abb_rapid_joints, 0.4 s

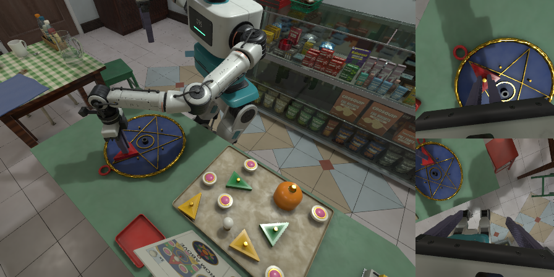R joints 121 39 -82 113 -56 104 -90, 332 -138 321, 0 0 -100, -17 -99 0, 128. L joints 76 21 -69 55 69 -95 8, 607 207 51, 0 2 -100, -39 -92 -2, 15. Torso joints 355. Base. Camera 569 815 731, -32 -55 -77, -87 49 1
T_ROB_R: MoveAbsJ [121.4,38.7,-82.2,112.6,-55.9,104.3,-90.4], vmax, fine, tool0;
T_ROB_R: g_MoveTo 128.0;
T_ROB_L: MoveAbsJ [75.7,21.5,-69.4,55.1,69.1,-94.8,7.7], vmax, fine, tool0;
T_ROB_L: g_MoveTo 15.2;
Set_torso [355.0];
Set_base [0.0,0.0,0.0];

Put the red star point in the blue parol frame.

T_ROB_R: MoveAbsJ [121.4,38.8,-82.2,112.7,-55.9,104.3,-90.4], vmax, fine, tool0;
T_ROB_L: MoveAbsJ [76.5,21.6,-69.0,55.6,69.4,-96.1,7.9], vmax, fine, tool0;
T_ROB_L: g_MoveTo 0.0;
